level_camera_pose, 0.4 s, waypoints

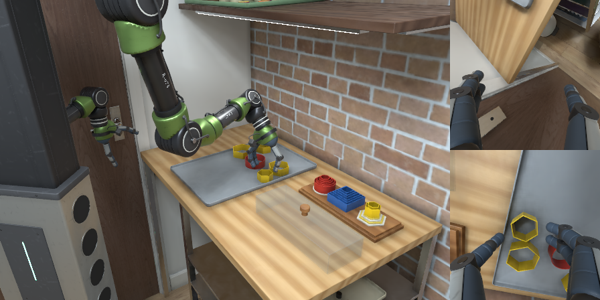R 116 620 1166, -1 100 0, -80 0 61, 67, tips 0 -43 145, 12 42 146, -12 42 146. L -417 582 1289, 38 80 46, -42 60 -68, 126, tips 0 75 145, 12 -74 147, -12 -74 147. Base. Camera 682, -2 43 90, 100 4 0
R529655541499600500420500561067t500500500i500500500m500500500 L396645572538580546458560432126t500500500i500500500m500500500 B500500500

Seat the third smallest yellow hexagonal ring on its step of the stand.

R529655541499600500420500561068m500501500 L396646572538580547458560431126
